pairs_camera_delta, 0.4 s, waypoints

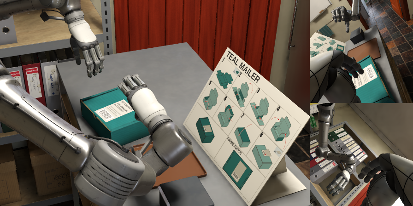R -66 -12 1397, -27 -15 95, -42 -87 -26, 64, tips 12 11 134, 25 91 136, 6 91 135, -11 92 131. L -231 -119 1649, 1 84 55, -62 -43 66, 75, tips 11 -5 134, 25 -97 136, 6 -97 135, -12 -98 131. Base. Camera 1864, 0 -83 -55

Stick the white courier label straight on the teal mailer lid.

R: position x=+1 y=+1 z=+0 rotation rx=+0.2 ry=-0.1 rz=+0.1 grip=+32 thumb thumb_x=-3 thumb_y=-19 thumb_z=-1 index index_x=+0 index_y=+16 index_z=+0 middle middle_x=+0 middle_y=+18 middle_z=+0 ring ring_x=+0 ring_y=+18 ring_z=+0 | L: position x=+1 y=+0 z=+0 rotation rx=+0.0 ry=-0.2 rz=+0.2 grip=+28 thumb thumb_x=-2 thumb_y=+16 thumb_z=-1 index index_x=+0 index_y=-14 index_z=+0 middle middle_x=+0 middle_y=-16 middle_z=+0 ring ring_x=+0 ring_y=-16 ring_z=+0 | base forward=+0 left=+0 turn_left=+0.0
